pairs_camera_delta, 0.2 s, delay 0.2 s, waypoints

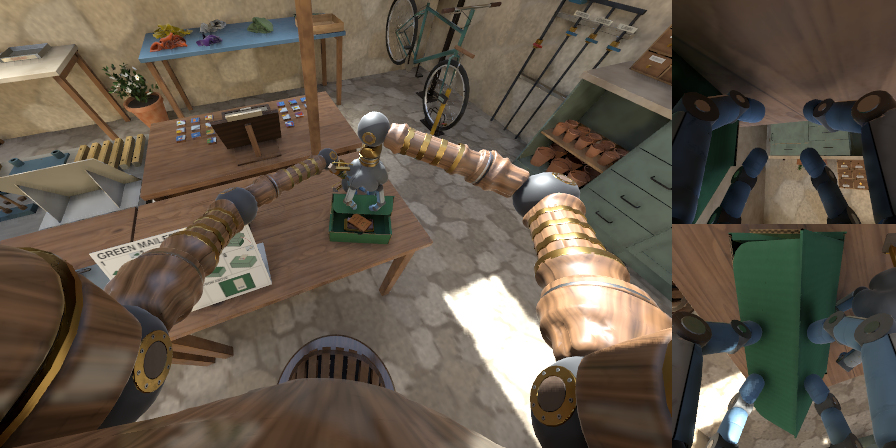R 99 -91 812, 1 53 85, 75 -56 34, 69, tips 0 -44 179, 44 1 178, 1 45 179, -45 -1 179. L 175 -132 1027, 74 44 51, -40 -32 86, 60, tips 0 40 179, 39 0 179, 0 -40 179, -39 0 179. Base. Camera 1626, 0 -56 -83

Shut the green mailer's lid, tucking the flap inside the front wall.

R: position x=+1 y=-4 z=-1 rotation rx=+0.2 ry=-0.1 rz=+0.0 grip=-2 thumb thumb_x=+0 thumb_y=+0 thumb_z=+0 index index_x=-2 index_y=-1 index_z=-1 middle middle_x=-2 middle_y=-3 middle_z=-1 ring ring_x=+1 ring_y=+2 ring_z=+0 | L: position x=-27 y=-19 z=-9 rotation rx=+0.4 ry=-0.7 rz=-0.1 grip=-1 thumb thumb_x=+0 thumb_y=+0 thumb_z=+0 index index_x=+1 index_y=+0 index_z=+0 middle middle_x=+0 middle_y=-1 middle_z=-1 ring ring_x=-1 ring_y=+0 ring_z=+0 | base forward=+0 left=+1 turn_left=+0.0
